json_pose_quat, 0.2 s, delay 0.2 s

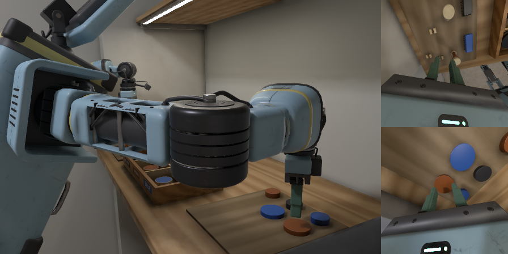R 445 -511 60, -1 0 -100, 84 54 0, 36. L 491 353 155, 0 0 -100, -64 -77 0, 24. Base. Camera -85 -843 358, 59 78 -19, 79 -61 -4
{"right": {"position": [0.445, -0.511, 0.060], "rotation": [0.003, -0.481, -0.876, 0.000], "gripper": 0.036}, "left": {"position": [0.491, 0.353, 0.155], "rotation": [0.001, -0.941, 0.338, 0.002], "gripper": 0.024}, "base": [0.000, 0.000, 0.000]}

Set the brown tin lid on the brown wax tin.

{"right": {"position": [0.446, -0.516, 0.055], "rotation": [0.001, -0.481, -0.877, 0.001]}, "left": {"position": [0.491, 0.353, 0.154]}}
